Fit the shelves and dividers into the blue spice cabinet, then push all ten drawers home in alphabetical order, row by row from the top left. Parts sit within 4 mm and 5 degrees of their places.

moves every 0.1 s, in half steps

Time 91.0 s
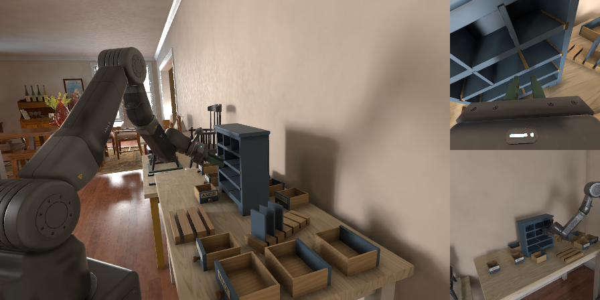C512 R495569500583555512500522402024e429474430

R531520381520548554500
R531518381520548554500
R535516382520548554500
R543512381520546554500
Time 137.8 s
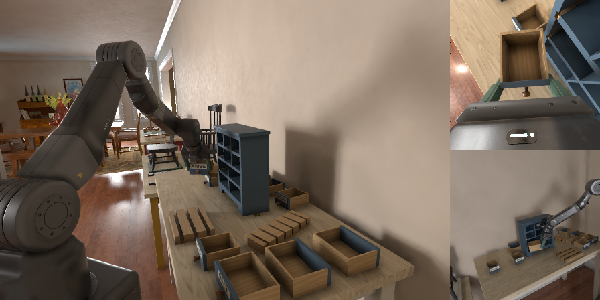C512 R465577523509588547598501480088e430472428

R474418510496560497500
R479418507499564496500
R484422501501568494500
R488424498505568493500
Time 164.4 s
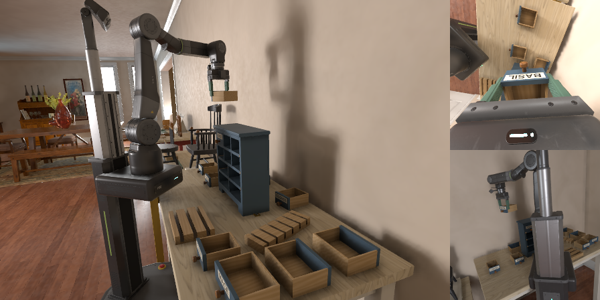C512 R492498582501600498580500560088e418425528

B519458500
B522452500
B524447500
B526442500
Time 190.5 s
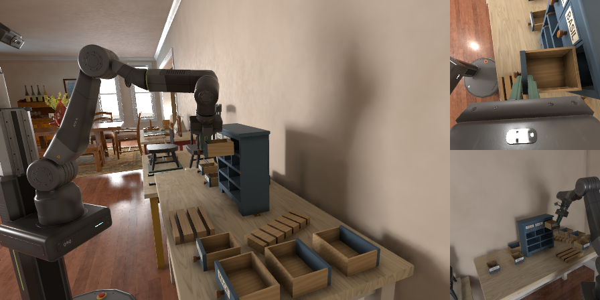C512 R478545479488586550597500524011e396467465

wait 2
R500498500
R504496499
R508496499
R508496499
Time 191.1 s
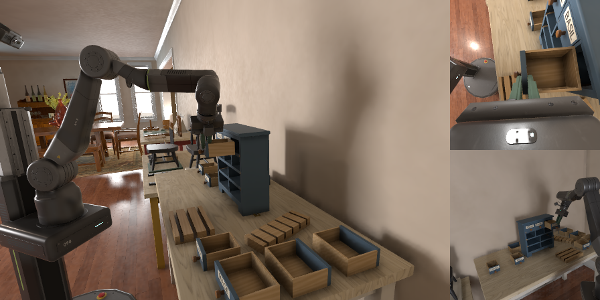C512 R479544479488586550597500524011e398467465

R508498499
R508498501
R508498503
R507496507
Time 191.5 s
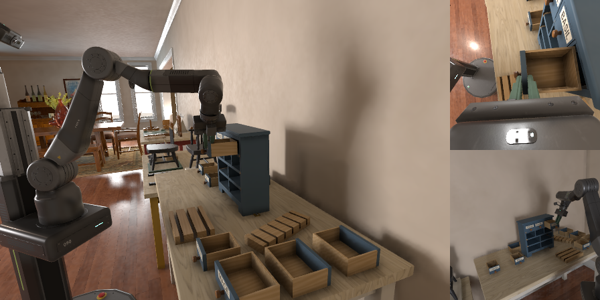C512 R481544480488586550597500524011e399469465

R505498507
R505498505
R506498503
R508498501
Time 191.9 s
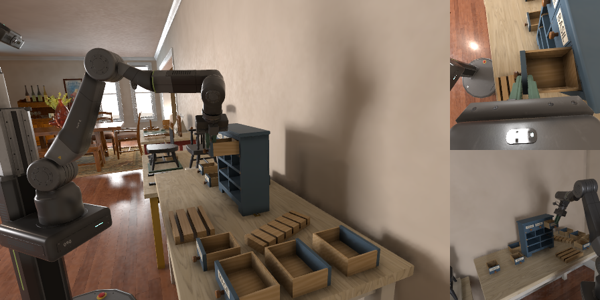C512 R483544481488586550597500524011e401470466

R506498501
R502498500
hold
hold
R505498497500498500500
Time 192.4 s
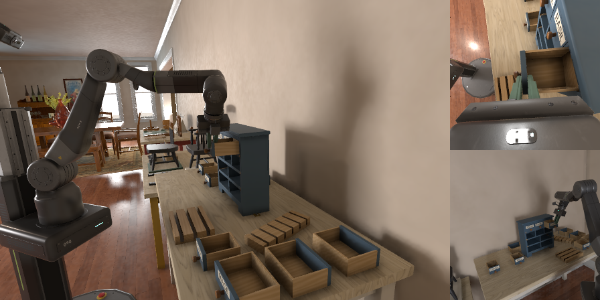C512 R484544481488586550597500524011e402470466

R515498496500494500500
R531500499500488500500
R540500500500486498500
R545500507500490498500
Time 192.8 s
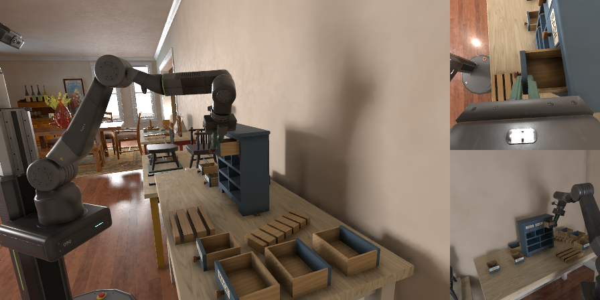C512 R489545481485586549595500530011e409476466

R541498510
R529498511
R517498507
hold
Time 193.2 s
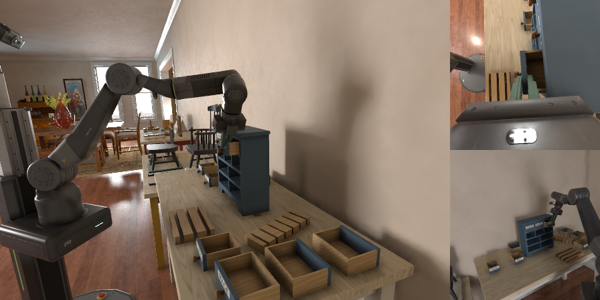C512 R498545483484586548594499533011e415481467

hold
hold
R498498500500500500517
hold
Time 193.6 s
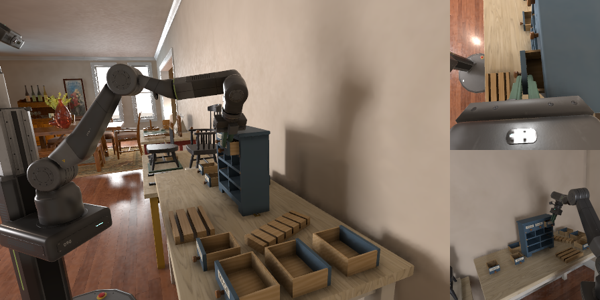C512 R498545483484586548595500533011e415482467

hold
hold
hold
hold
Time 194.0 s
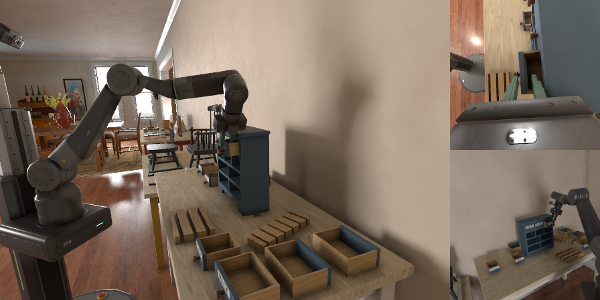C512 R498545483484586548594500533028e415482467

R496492497
R496482497
R494466497500500498500
R490454498499502494500
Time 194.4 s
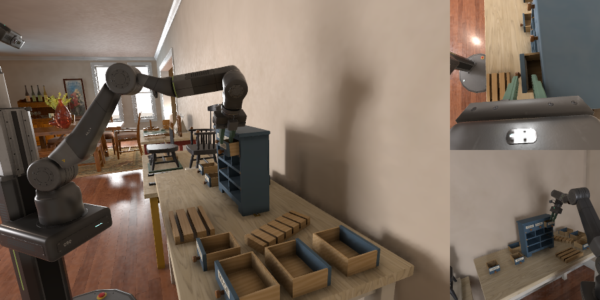C512 R498540483485586548595499533028e415481467

R486460496495504481500
R481482495490508462500
R477500492488512449500
R475506490486514445500
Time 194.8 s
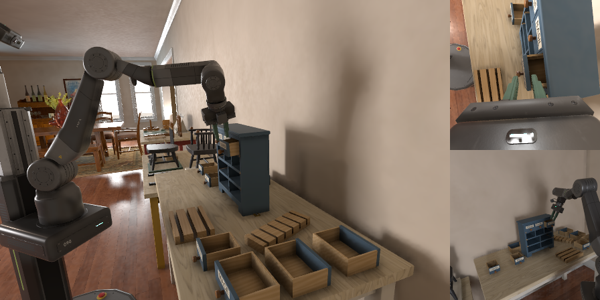C512 R495537482508590544593478528028e398468468

R479508489485514443500
R481508489483514443500
R481508491485514443500
R483508489484514445500
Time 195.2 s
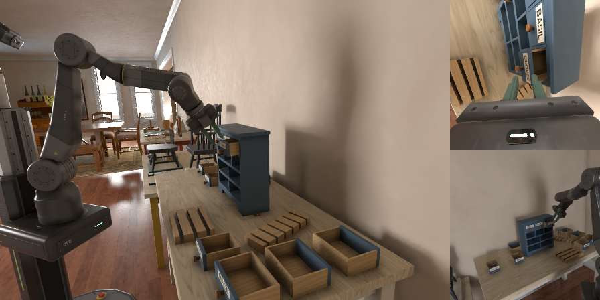C512 R490539480553580530577441523028e376457469

R489518490487510455500
R497534493492506472500
R507542495
R516534499
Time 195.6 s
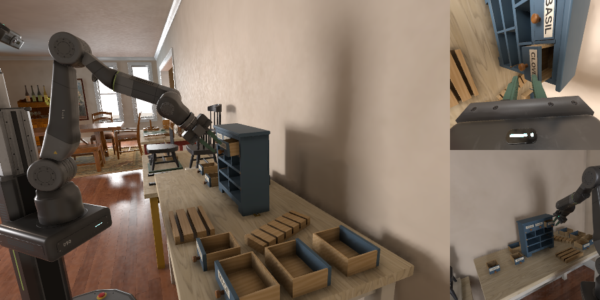C512 R490546479567571523567429524028e371455470

R522520503
R525506508500500498500
R529496511
R531496511
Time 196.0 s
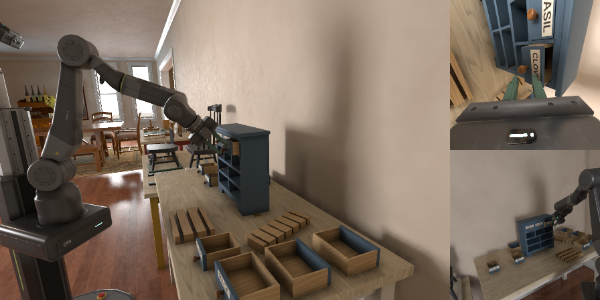C512 R497548481567570523566429524028e377457471

R533496511
R535496511
R529496511
R519498507
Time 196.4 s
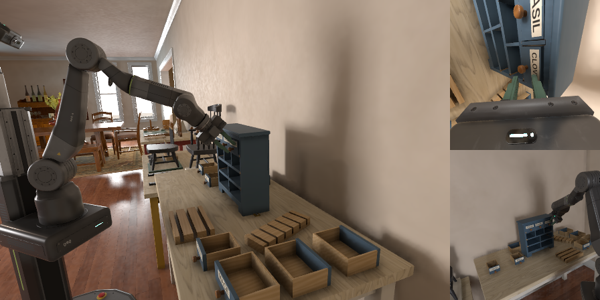C512 R503547483567570523566429524028e383460472

R510498504
hold
hold
hold
R488496496
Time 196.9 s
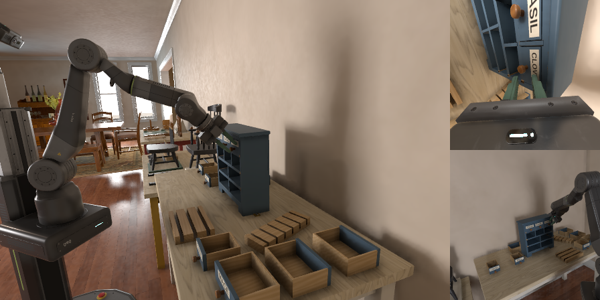C512 R504547484567570524566429524028e384460473

R475492492
R459490488498498502500
R445494487493494505540
R436514498484486514540
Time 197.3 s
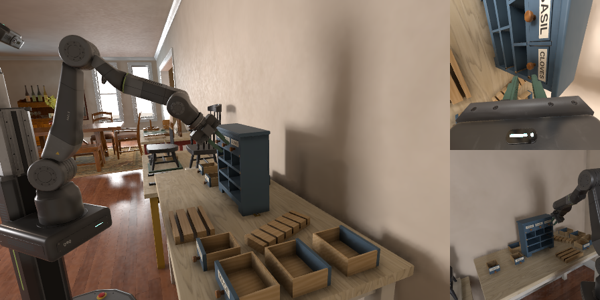C512 R497546482565572523567431527028e378458472

R427532513478482523540
R427544539485492532540
R427546564498510538540
R439550590510530538529
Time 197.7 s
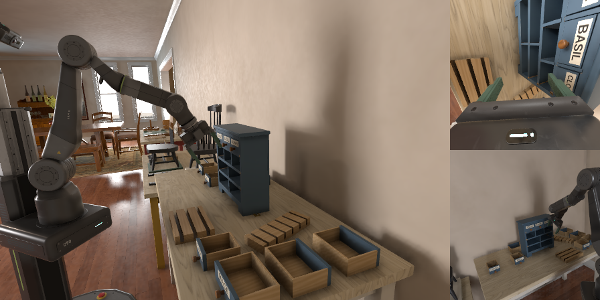C512 R480556492545588518581452533106e375457475

R451548604516544537500
R465546610519554533500
R473542607520560529500
R482540604520564525500
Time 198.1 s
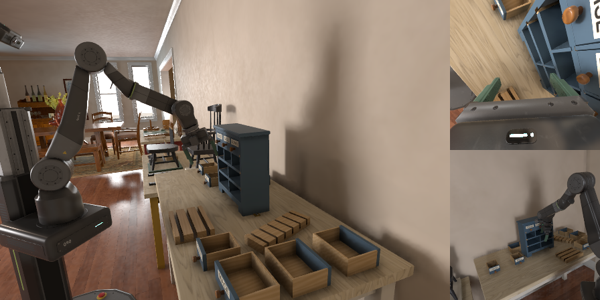C512 R473566515530594515595471490106e380460485

R486538603519564521500
R488538601517564519500
R491538600516566517500
R492540600514568516500
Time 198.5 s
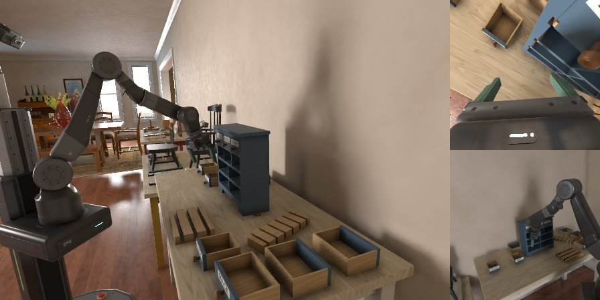C512 R471575537524596513582488444106e386466497

R494540602512568516500
R497544607510566512500
R501546608509564507500
R503548598507552505500
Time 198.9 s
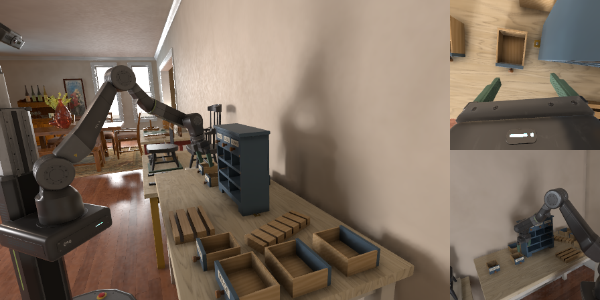C512 R471585560521597509547498412106e391476513

R505546582506540501500
R506544556504524499500
R503542533502512498500
R502532510
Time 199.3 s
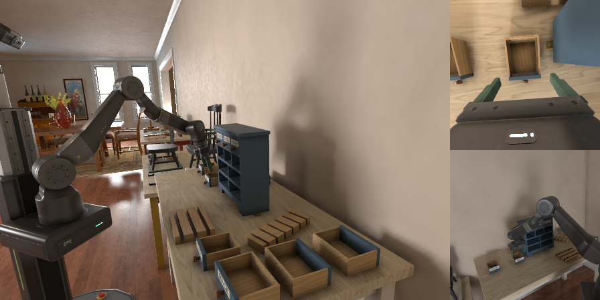C512 R472595571522597507533499405106e395486523

R500522500
R499510496
R498504498
hold
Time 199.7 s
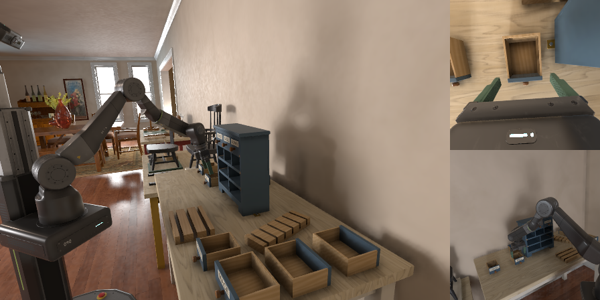C512 R473597571523597507533500406106e396487524

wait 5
R500498498
hold
hold
hold
R498504500
R498512500
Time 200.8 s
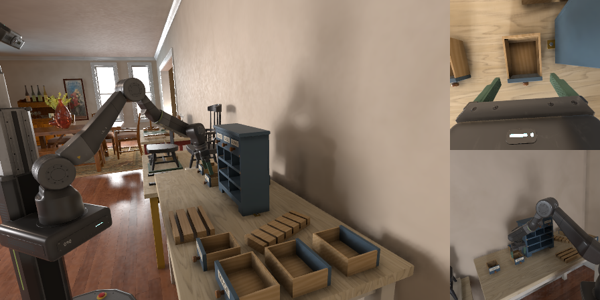C512 R473598571523597508533500406106e396487524

R500526500502500500500
R502538500
R500546500
R500544500
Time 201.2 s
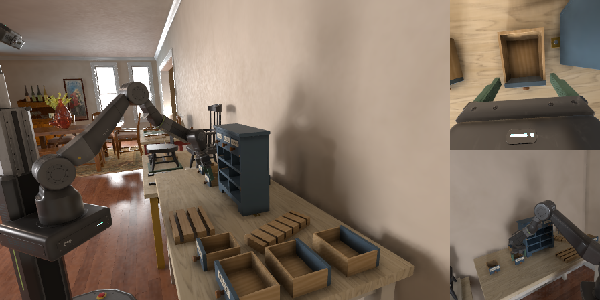C512 R473606571522597508533500406106e399491526

R498530498500500498500
R498518498
R498506500
hold
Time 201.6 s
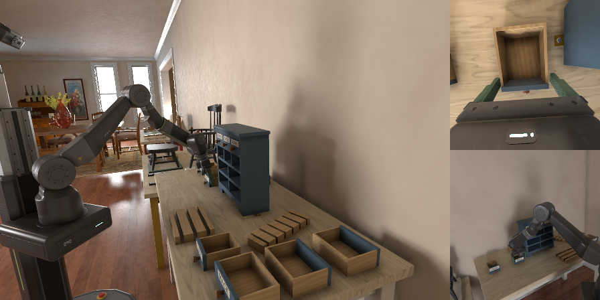C512 R473610571523597508533500406106e400494528

hold
R498498498500500500460
R498498498500500500460
R498498498500500500460
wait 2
R498500500500500500460
